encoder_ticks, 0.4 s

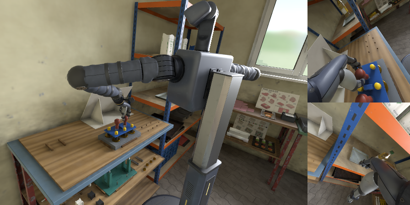R joints 99 107 -91 129 -100 63 -158, 391 -430 380, 0 0 -100, 100 5 0, 96, tips 15 -12 123, 21 106 124, 4 106 125, -13 107 122, -28 104 102. L joints 67 65 -102 118 65 -30 1, 412 190 154, -2 0 -100, -53 85 1, 28, tips 15 -25 124, 24 -68 125, 6 -69 125, -10 -40 59, -21 -41 53. Torso joints 866. Base. Camera -451 680 632, 72 -61 -33, -61 -79 12
3177,3265,1009,3512,906,2759,247,96,15,-12,123,21,106,124,4,106,125,-13,107,122,-28,104,102,2807,2793,891,3386,2787,1710,2054,28,15,-25,124,24,-68,125,6,-69,125,-10,-40,59,-21,-41,53,866,0,0,2048

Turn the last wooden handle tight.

3178,3264,1010,3512,907,2761,247,96,15,-12,123,21,106,124,4,106,125,-13,107,122,-28,104,102,2879,2741,846,3276,3241,1627,1431,13,15,-39,121,23,-61,123,6,-61,123,-11,-42,57,-21,-42,51,866,0,0,2048
